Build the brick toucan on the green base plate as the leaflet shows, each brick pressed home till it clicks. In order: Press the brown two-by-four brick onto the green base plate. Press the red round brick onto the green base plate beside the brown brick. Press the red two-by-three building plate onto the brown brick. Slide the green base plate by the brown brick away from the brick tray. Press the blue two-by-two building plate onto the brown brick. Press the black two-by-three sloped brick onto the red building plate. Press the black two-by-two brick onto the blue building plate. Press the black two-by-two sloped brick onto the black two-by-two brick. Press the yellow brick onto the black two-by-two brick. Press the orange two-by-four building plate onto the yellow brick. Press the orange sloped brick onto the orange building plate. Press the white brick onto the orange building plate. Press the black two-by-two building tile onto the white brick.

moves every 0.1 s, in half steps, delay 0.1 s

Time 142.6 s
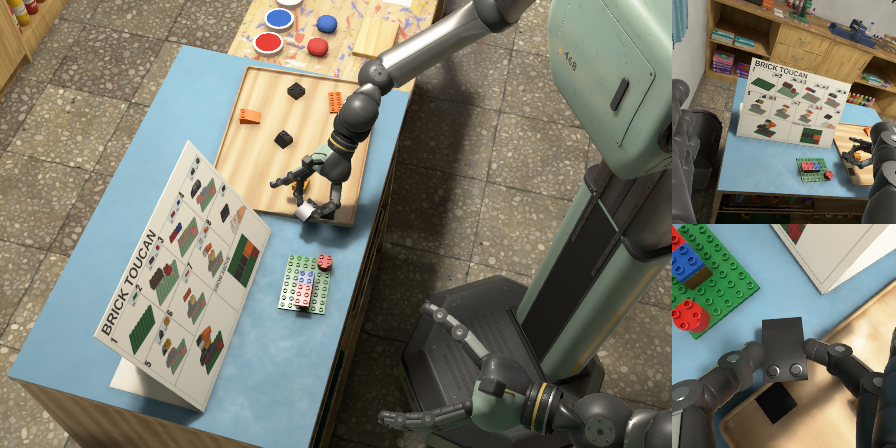C558 R496828464459579455426499567025t500478644i523586642m500520646r477587641e588757540 L534725337412525540534473590126t500576645i523426647m500426647r477426647e655747332

R499494409501462498500
R493494412503462499500
R491494411503464497500
R489494412503464497500
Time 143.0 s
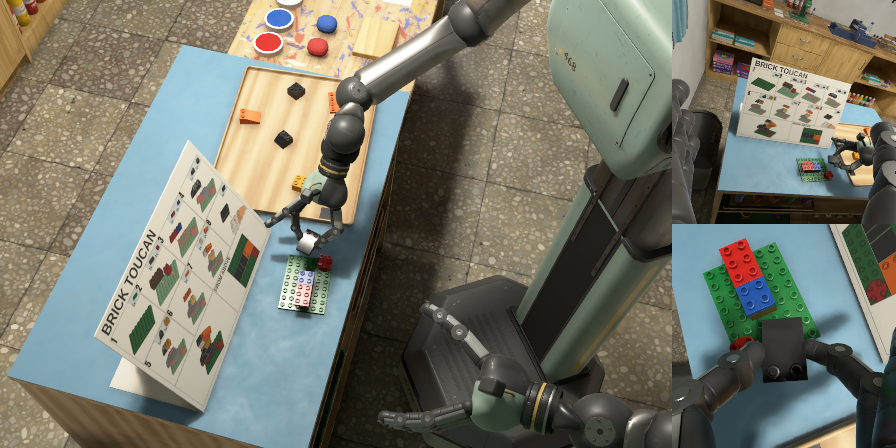C558 R496828444473580446410499544025t500478644i523586642m500520646r477587641e574759531 L534725337412525540534473590126t500576645i523426647m500426647r477426647e655747332

R488494414505464498500
R491500428505470498500
R494504442505476498500
R498512465503486499500
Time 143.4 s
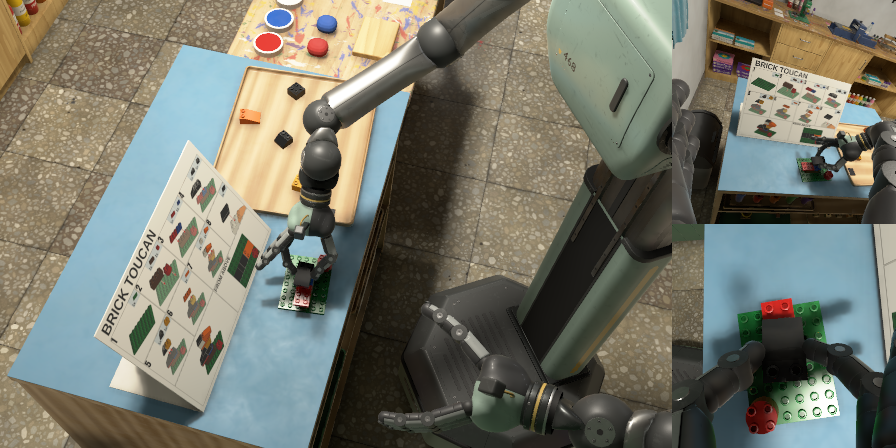C558 R494827426488582444402500520025t500478644i523586642m500520646r477587641e558758516 L534725337412525540534473590126t500576645i523426647m500426647r477426647e655747332

R499516485
R501512498
hold
hold
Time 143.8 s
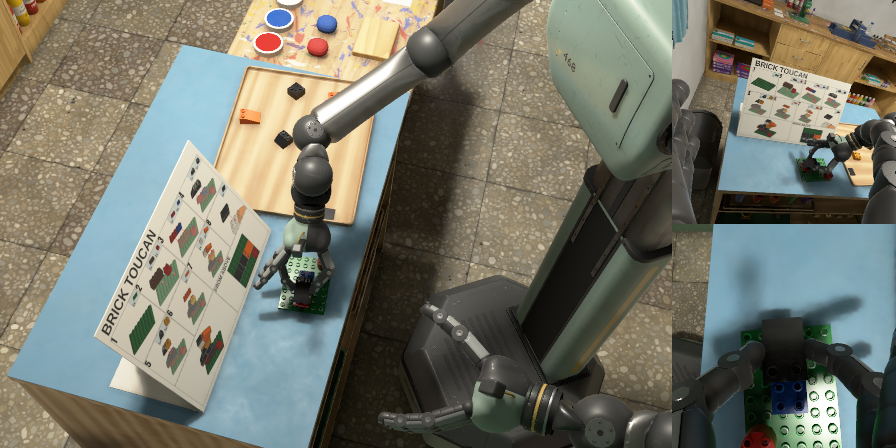C558 R494830420493583445401500514025t500478644i523586642m500520646r477587641e555758510 L534725337412525540534473590126t500576645i523426647m500426647r477426647e655747332

hold
R501504503502500501500
R501510503
R501508503
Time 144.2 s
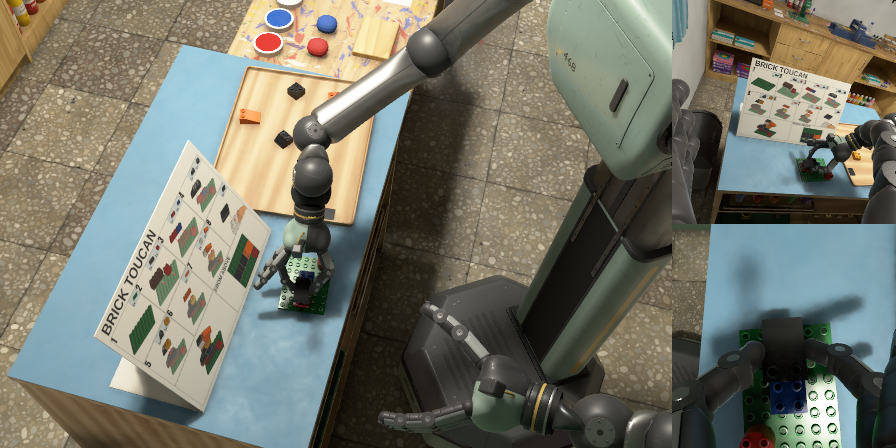C558 R494831421492583445401500514025t500478644i523587642m500520646r477587641e555758510 L534725337412525540534473590126t500576645i523426647m500426647r477426647e655747332

R501506503
R501506503
R501504503
R501502503
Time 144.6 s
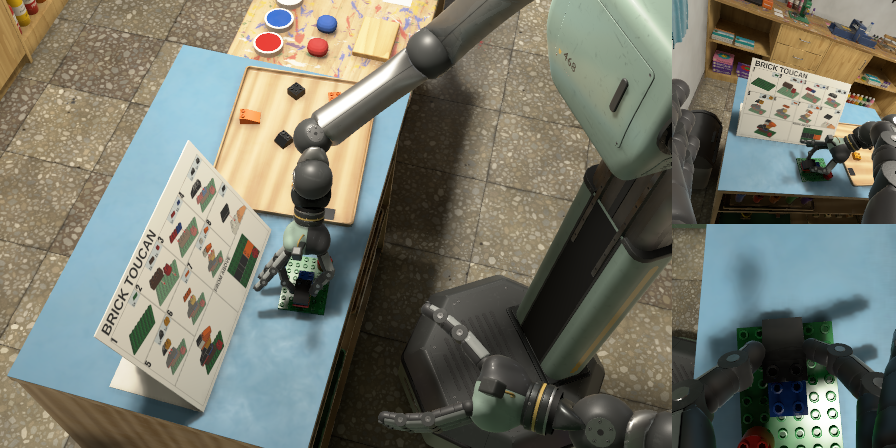C558 R494833421492583445401500514025t500478644i523587642m500520646r477587641e554758509 L534725337412525540534473590126t500576645i523426647m500426647r477426647e655747332

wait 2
R501510503t500524490m500464482
R501518503t500528487m500459477
R503526503500500500500t500529486m500459476
R503532503
